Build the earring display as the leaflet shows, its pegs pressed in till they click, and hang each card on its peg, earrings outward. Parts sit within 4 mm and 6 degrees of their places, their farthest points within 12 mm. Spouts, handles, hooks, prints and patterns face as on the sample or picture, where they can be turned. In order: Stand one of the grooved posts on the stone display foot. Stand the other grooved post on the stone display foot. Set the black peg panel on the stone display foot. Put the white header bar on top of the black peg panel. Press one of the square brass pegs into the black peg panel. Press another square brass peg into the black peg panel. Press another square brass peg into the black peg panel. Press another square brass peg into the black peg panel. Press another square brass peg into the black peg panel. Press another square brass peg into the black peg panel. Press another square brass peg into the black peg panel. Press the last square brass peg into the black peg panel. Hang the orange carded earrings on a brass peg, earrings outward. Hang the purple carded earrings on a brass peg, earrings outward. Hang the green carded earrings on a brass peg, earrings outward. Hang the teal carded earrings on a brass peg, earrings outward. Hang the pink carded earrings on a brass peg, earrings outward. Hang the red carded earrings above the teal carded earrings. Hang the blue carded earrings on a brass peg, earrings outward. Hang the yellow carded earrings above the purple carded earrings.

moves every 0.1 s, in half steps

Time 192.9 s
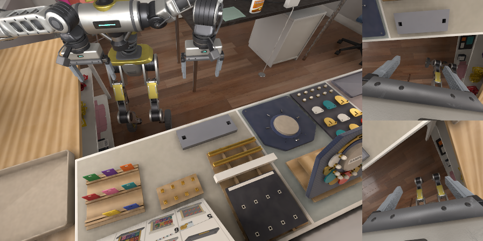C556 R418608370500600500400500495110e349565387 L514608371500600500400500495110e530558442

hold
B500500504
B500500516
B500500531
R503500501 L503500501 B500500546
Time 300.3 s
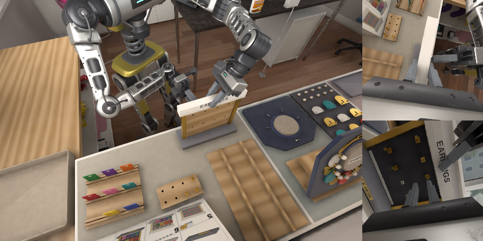C556 R510627349554509416497401487022e424625350 L520613343453586483466500594026e539573424

R417570492557504487500e409498492
R411566475563508485500e395482482
R411558460563512485487e392462473 L502508499
R417548441559516489500e398442465
R427542427558520491500e408426459
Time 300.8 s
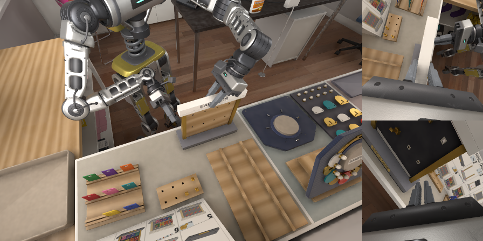C556 R487643341550546427482423439009e397617345 L520613343453586483466500594026e540574424

R442534414556524492500e429418456
R458526404554528492500
R477520398551532494500
R492516395549534494500
R507512394547538497500
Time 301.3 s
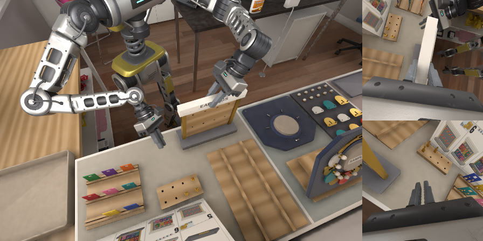C556 R477650316538574445458461418009e385599335 L520613343453586483466500594026e540573424

R518506395546540498500
R530504401542542499500
R540506405538544500500
R549506408536548501500
R556504414532550502500
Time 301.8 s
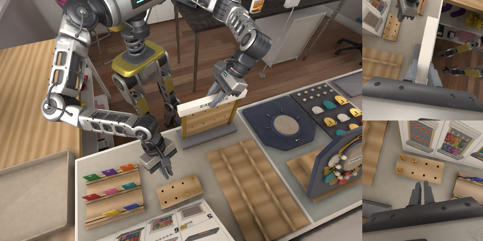C556 R485651289521591465426491433009e405603331 L520613343453586483466500594026e540573424

R558506434528546503500
R559508451525542504500
R551510468519536506500
R540512487513528506500
R522510497506518504500
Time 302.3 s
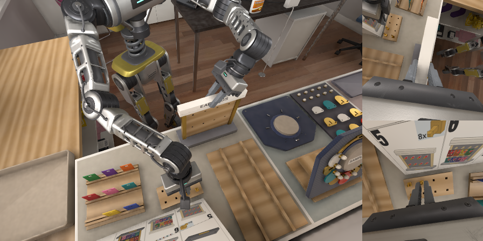C556 R499652277508598480407500463009e437599331 L520613343453586483466500594026e540573424

R508506499
hold
hold
hold
R500510500
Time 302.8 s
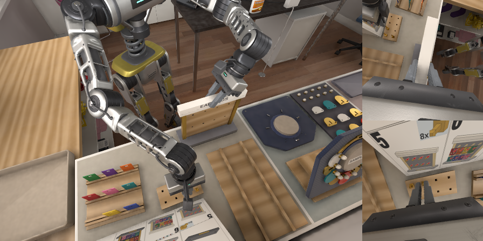C556 R500653277507598480406500466009e439598331 L520613343453586483466500594026e540573424

R499520498
R499532498499498498500
R500538500
R500532500
R502522499
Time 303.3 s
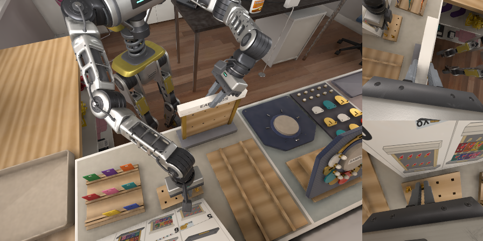C556 R500660277508598480406500465009e440600332 L520613343453586483466500594026e540573424

R502510499
R500506500500500500491
hold
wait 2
R500504500
R500496500
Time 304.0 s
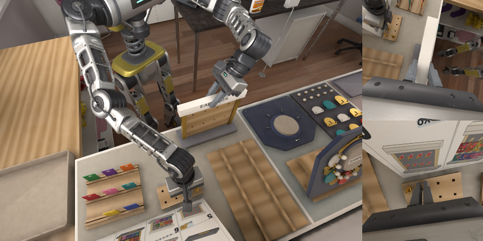C556 R500661277508598480406500465005e440600333 L520613343453586483466500594026e540573424

R498484501
R489464497496494501500
R481452500491486499500e448498482
R463458510486474496500
R450470527482464496500
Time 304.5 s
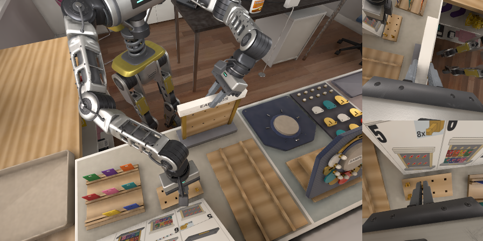C556 R496652278511596475411499455005e429601330 L520613343453586483466500594026e539573424

R442480549476456497500
R442488568472454499500
R449496582470454499500
R456500589468454500500
R463502592466456501500
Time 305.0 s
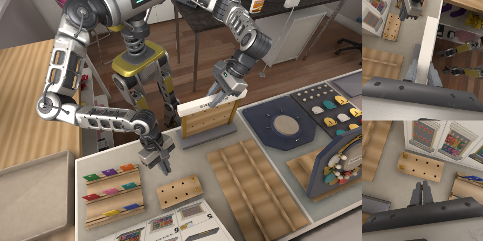C556 R482649296526587458436483425005e396601332 L520613343453586483466500594026e539573424

R473504595463458502500
R482506599461462503500
R493508599459464503500
R505510597455466504500
R517510596453470505500
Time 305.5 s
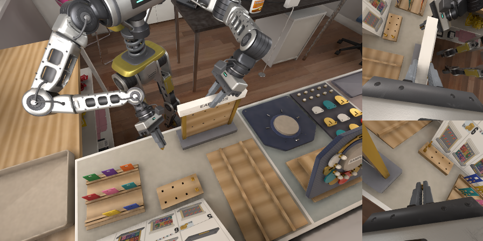C556 R477650320541571442462456419005e385603338 L520613343453586483466500594026e540573424

R532508590449474506500e536572539
R545508586448476509500
R563506576446480509500
R574504570444482510500
R586496556442486511500
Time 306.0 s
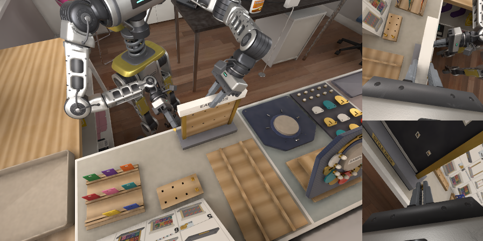C556 R491653345551540424485417447005e401623351 L520613343453586483466500594026e540573424

R592486543441490511500e604542541
R592472529441494513500
R585460516446496514500
R563462504458498512500
R540470499473500507500
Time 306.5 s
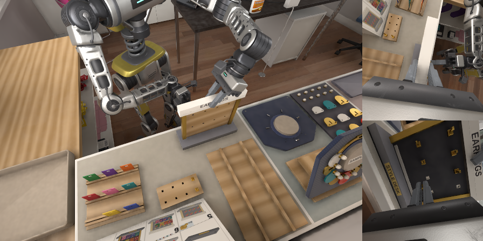C556 R513645352553505415498400493005e425629359 L520613343453586483466500594026e540573424

R518482498486500503500
hold
hold
R505500490500500500500 L503512501
R508500480 L502514499
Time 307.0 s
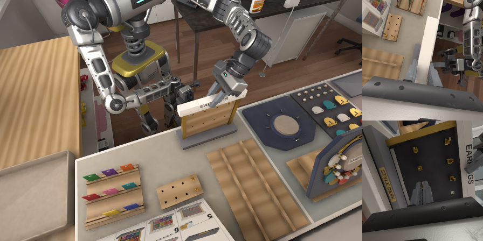C556 R516643351553500415500400500005e428629359 L520613343453586483466500594026e540574424

R508500479501500502500 L502518499
R506502481 L500520500
R507502483 L500524500
R506502481 L501526502
R506502479
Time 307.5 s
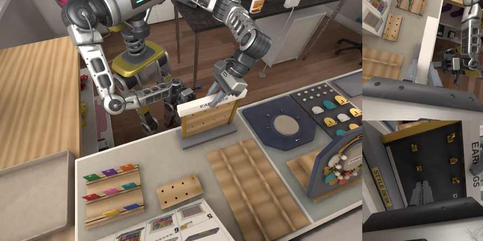C556 R517643347553501415500400499005e428628357 L520613343453586482466501594026e540574424

R506500475 L499526503504500499500
R507500470 L499526504504502501500
R507500470
hold
R505500477
